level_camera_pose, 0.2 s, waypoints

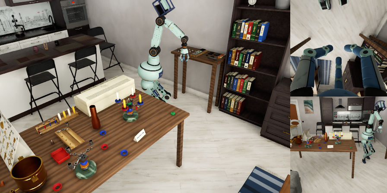R 416 979 2414, 1 100 -1, 91 0 42, 35, tips 0 -25 147, 22 13 147, -22 13 146. Base. Camera 1230, -3 52 85, 100 6 0
R604745854501600499591500542035t500500500i500500500m500500500 B500500500

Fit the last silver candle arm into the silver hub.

R604745853501600499591499542035m501500500 B434502541
